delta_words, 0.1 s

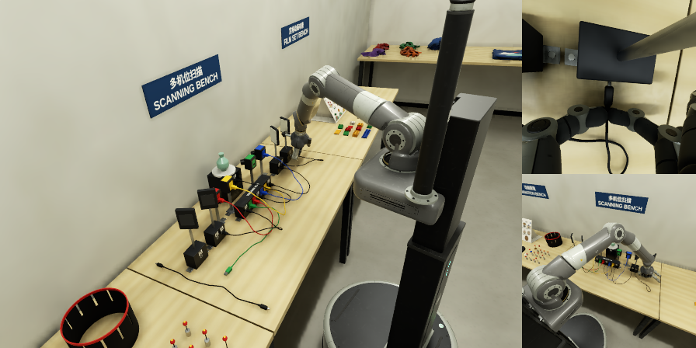R 138 920 1658, -7 96 28, 41 -22 88, 0, tips 0 -14 158, 30 116 164, 0 8 160, -30 112 167. Base. Camera 956, -4 52 85, 100 8 0

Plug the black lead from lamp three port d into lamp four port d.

R left 6 away 3 tipaway 0t500503499i500502499m500495497r500500500 B500500500
